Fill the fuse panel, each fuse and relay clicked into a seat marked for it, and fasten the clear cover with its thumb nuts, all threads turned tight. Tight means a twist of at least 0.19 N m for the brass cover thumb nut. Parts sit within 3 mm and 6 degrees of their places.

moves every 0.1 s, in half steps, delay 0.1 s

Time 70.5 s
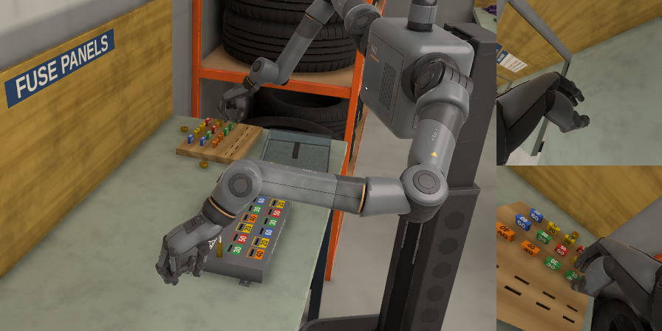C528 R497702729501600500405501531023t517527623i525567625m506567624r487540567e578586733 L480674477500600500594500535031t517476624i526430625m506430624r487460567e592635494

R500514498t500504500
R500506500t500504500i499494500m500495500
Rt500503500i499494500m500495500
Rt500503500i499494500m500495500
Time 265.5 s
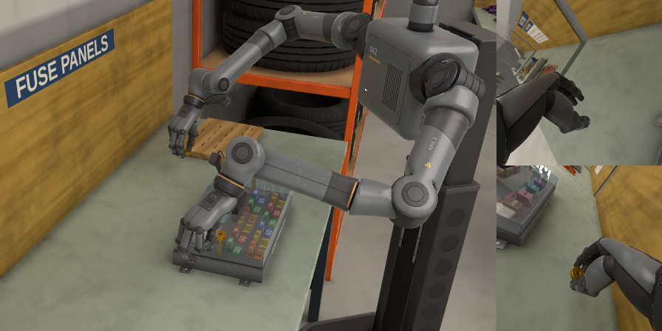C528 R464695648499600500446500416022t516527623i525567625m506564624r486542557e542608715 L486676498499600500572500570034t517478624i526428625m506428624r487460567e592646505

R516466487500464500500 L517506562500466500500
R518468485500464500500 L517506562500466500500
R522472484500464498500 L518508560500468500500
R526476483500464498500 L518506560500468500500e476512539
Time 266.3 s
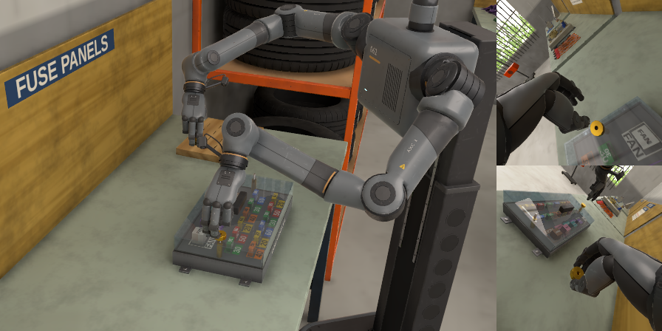C528 R474681641500600500502500400022t516527623i525567625m506565624r486543556e540607713 L494680527500600500525500597034t517478624i526428625m506428624r487460567e583654522

R538492473502464500500 L509522527500476498500e499534587
R542496471502466500500e488500488 L506520511500484498500e499514545
R545498468500466498500e485500486 L502512500
R545498468500464498500 L502504498
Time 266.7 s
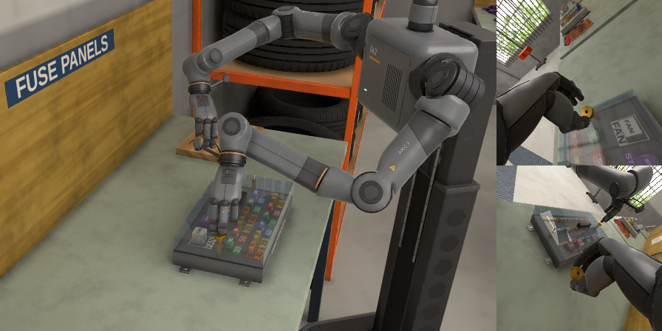C528 R483680635499600500529500404022t516527623i525567625m506565624r486543556e538608712 L495684534500600500506500600034t517478624i526428625m506428624r487460567e582660538

R545498468500464500500
R546500470500464500500
R546500470500466500500
R545500468500466500500t503512498
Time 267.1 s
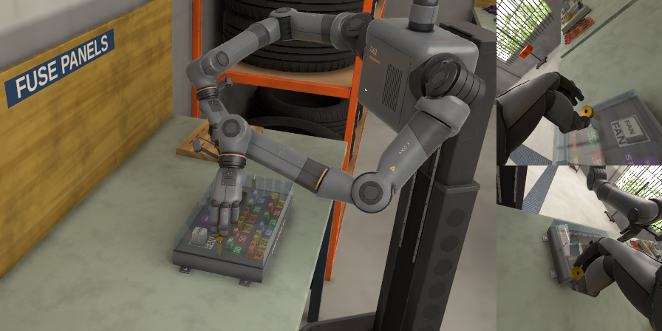C528 R493680628500600500554500416022t516527623i525567625m506565624r486543556e536609709 L496684534500600500506500600034t517478624i526428625m506428624r487460567e582660538

R545500468502464500500
R545498468502464500500
R545498468500466500500
R546500470500466498500 L500500500
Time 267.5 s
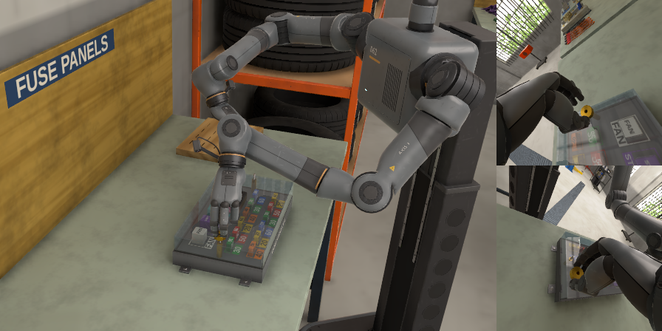C528 R503680621500600500575500434022t517527624i525567625m506564624r486543556e532612705 L495684534500600500506500600034t517478624i526428625m506428624r487460567e582660538

R546502470500466498500
R542506471500466500500e481508471
R534514476500464500500
R525520482500466500500
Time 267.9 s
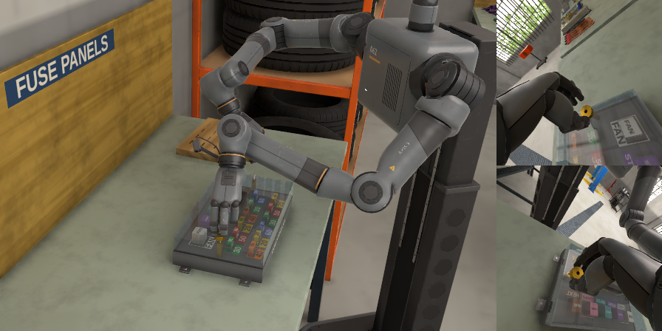C528 R513680615500600500590500455022t517527624i525567625m506564624r486543556e529614699 L495684534500600500506500600034t517478624i526428625m506428624r487460567e582660538

R514520489500474500500
R506516497500484500500t500512497i499491498
R502508500500492500500
hold
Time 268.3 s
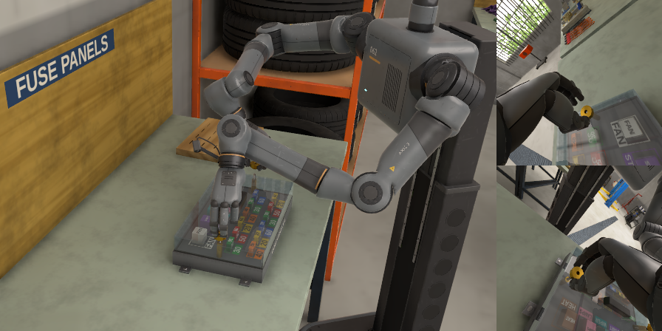C528 R517684612500600500597500474022t517527624i525567625m506564624r486543556e526617693 L495684534500600500506500600034t517478624i526428625m506428624r487460567e582660538

hold
R498508500
R498518500 L500502500
R500518500 L496512503
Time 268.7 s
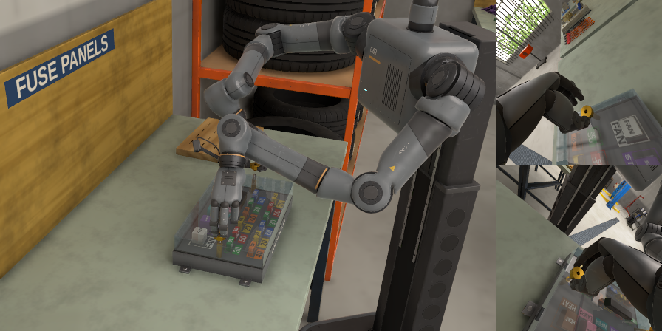C528 R517685612500600500597500476022t516527624i525567625m506564624r486543556e526618693 L495684534500600500506500600034t517478624i526428625m506428624r487460567e582660538

R500512498 L495524505t500497500i500503500m500502500
R502508498 L496526503t500495500i500505500m500504500
R504508497 L500520502t500495500i500505500m500504500
R502510498 L502512500500504500500t500495500i499505500m500504500
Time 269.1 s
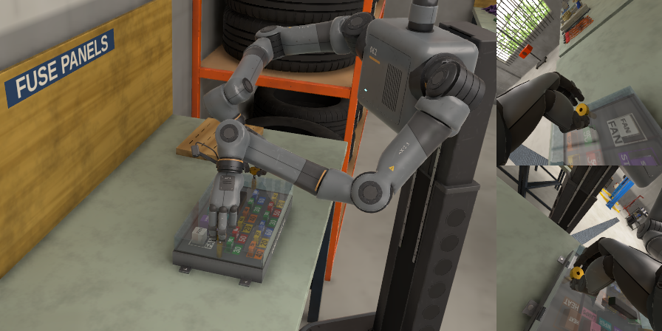C528 R517689612500600500597500476022t516527624i525567625m506564624r486543556e526620692 L494688534500600500506500600030t517476624i526430625m506430624r487460567e582661539

R500514500 L502504500500510500500t500496500i499505500m500505500
R500514502 L500500500500526500500t500499500i500501500m500501500
R500510502 L500500500500548500500t500495498i500502499m500501499r500500499
R500510502t503512497 L500502500502574500500t501490497i500504498m500503498r500500497e550508439
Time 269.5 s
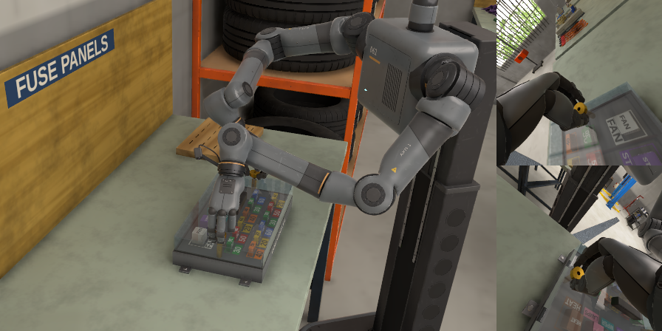C528 R517691612500600500597500476022t516527624i525566625m506564624r486543556e526621692 L495690534500600500516500599024t517474624i525434625m506433625r487460567e584662537

R500508502500504500500 L500502498502594500500t501488497i500505498m500505498
R500508502500524500500 L500500498500604500500i500505499r500500497
R498508502502548500500 L499500496500606500500r500500497e561480415
R499508504500576500500e532486555 L499500496502606500500r500500497
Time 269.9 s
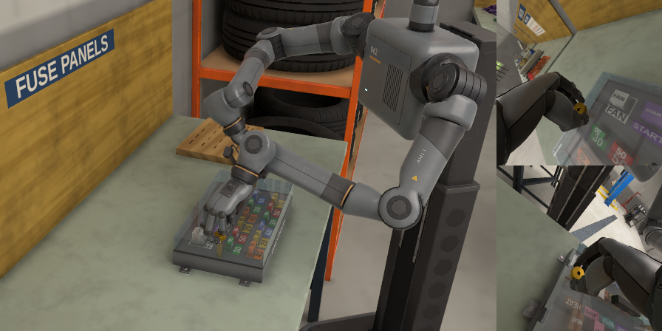C528 R517691612500600499595500468022t516527624i525566625m506564624r486543556e527621693 L495690535500600500573500568022t517473623i525435624m506433624r487460564e597662522

R499508504500598500500e547478575 L499500496502606500500r500500497
R499508504500608500500e553474574 L497500494502604500500t500489497r500500497
R499508506500608500500 L497500494502604500500
R499508506498600498500 L495500493502596500500r500499497
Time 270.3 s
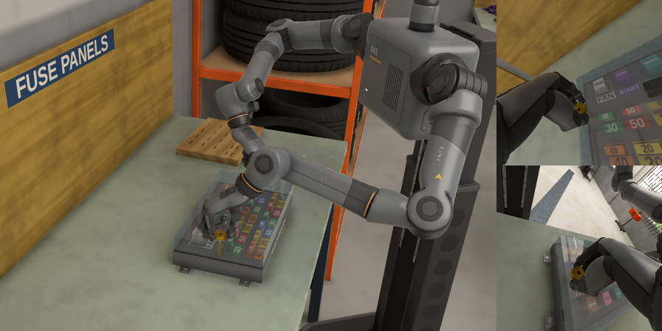C528 R517691612499600501554501416021t517527624i525567625m506564624r486543556e536616707 L496690535501600499600499494022t518473623i525435624m506434624r487460560e604653505

R501508504498592498500e563526546 L495500493502588500500
R503508504498588498500e573564538 L493500493502586500500
R503508504498590500500e571576524 L493500495502586500500t499489497r500499499
R502508502500592500500e568588507 L493500495502588500500
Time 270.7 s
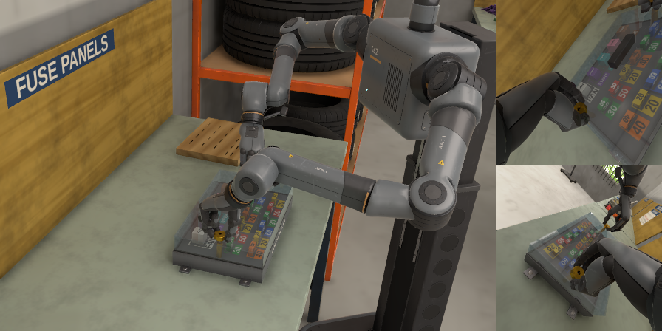C528 R517691612500600500485500401022t517528623i525567625m506564624r486543556e548620717 L496690535500600499573499431023t518473623i525435624m506434624r487459557e598641498

R502506502500600500500e567606487 L493500495502596500500e417478534
R502506502500608500500 L491500497500602498500
R502506502500612500500 L492500499500606498500
R500508502500612500500 L492498499502606498500
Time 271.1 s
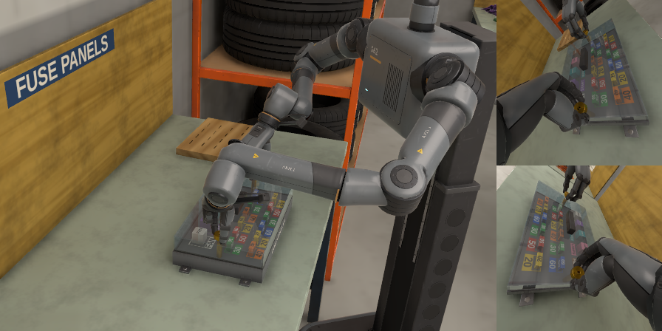C528 R517691612500600500422500437022t516528623i525567625m506565624r486543556e562642715 L496690534500600500510500400022t518472623i525434625m506433624r487458557e582636504

R502506502500612500500e523596399 L492498501502606498500t497490497r500499500
R502506502500606500500 L492498503500602500500
R502506500502584500500 L492498503500582500500
R502506502502564500500 L495496505498562498500
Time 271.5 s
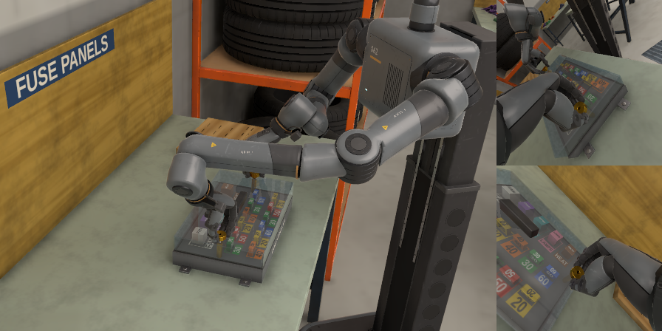C528 R517692612500600499401500515021t517528624i525567625m506564624r486543556e569663694 L496690533500600501436500423022t517472623i525433625m506432624r486457556e563627519

R500506500500556500500e525538423 L495496505498554500500
R498504500500554500500e577548390 L495498505500552500500t499493499i500505499m500504499
R500504500500554500500e608544362 L495496507500552500500t500498500i500502500m500502500
R500506502502552498500e595520366 L497496507498550500500t500501500i500499500m500499500
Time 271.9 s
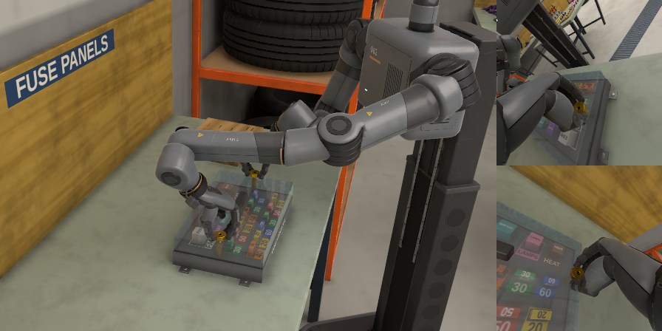C528 R517691612499600499417500556021t517527624i525566625m506563624r486543556e577673675 L495690533500600501410500457023t516472623i525433625m506432624r486457556e556624529

R500506502502532498500e551504420 L497498505498530500500i500499500
R500506502502512500500 Lt500502500i500498500m500497500e495492505
R501506504 L498498502500502498500t500502500i500498500m500497500
Lt500503500i500498500m500497500
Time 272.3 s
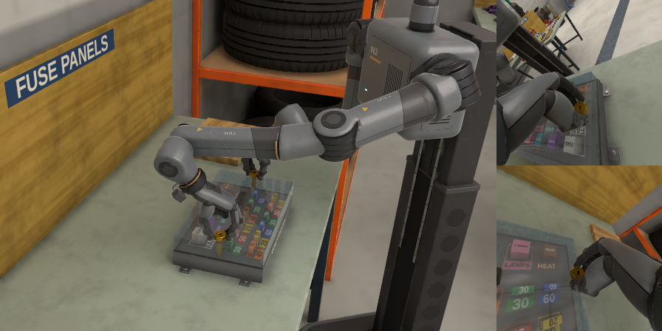C528 R517692612500600500433500574021t517527624i525567625m506563624r486543556e590675656 L495690534500600500402500479026t517473623i526431625m506431624r486457556e555623532

R500506502 Lm500499500
Li500498500r500501502
Rt500509498i500493498m500499499 L500500500500496500500t500502500r500501505
R500504502t500503500i500498500m500499500 L500500500500478500500r500501505
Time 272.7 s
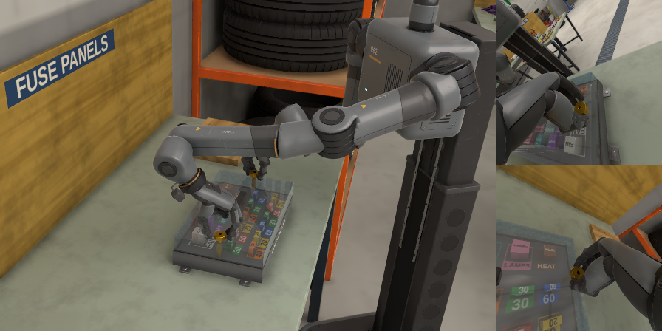C528 R517692612499600500433500574021t517527624i525567625m506563624r486543556e590675656 L495690534500600500402500479031t516476623i526428625m506428624r486457557e554622533

Rt500499500i500501500m500501500 L500500500500456500500r500501505
R500502502t500499500i500501500m500501500 L502500500498430500500t500502500r500501505
R500500502500496500500t501498500i500502500m500502500 L502500500498408502500r500501504
R500496500500478500500t501498500i500503500m500503500 L504498497500400502500r500501503e559528407
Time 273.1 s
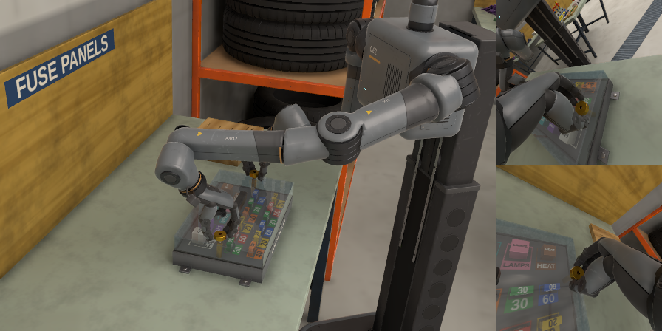C528 R517692612500600500433500574025t517524624i525568625m506564624r486543556e590675656 L495690534500600499419500442033t516478623i526428625m506428624r487459564e557623528

R500496500500456500500t500496500i501506500m500506501r500499502 L504496497502398502500
R500498500500428500500i500504500m500506501r500499505 L504496501500398502500
R500498502500406500500t500498500r500497506 L502498502500398500500
R500498502500398500500m500503500r500498506 L502498502500398502500e592526434
